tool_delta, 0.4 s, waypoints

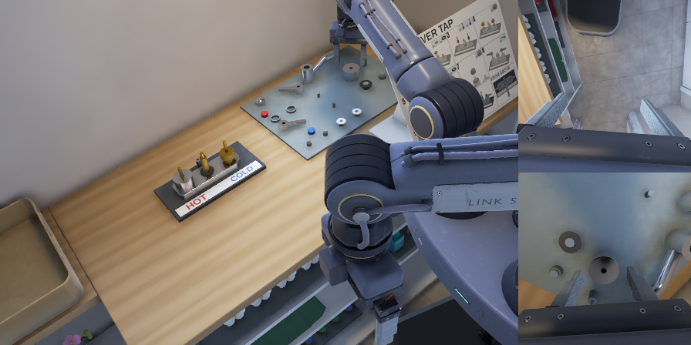R 155 902 1329, 0 100 0, -95 0 30, 66. L 47 592 340, 0 100 0, 35 0 -94, 110. Base. Camera 974, -10 71 70, 99 14 0

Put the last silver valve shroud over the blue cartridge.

R496498504500499501500 L500500500 B500500500
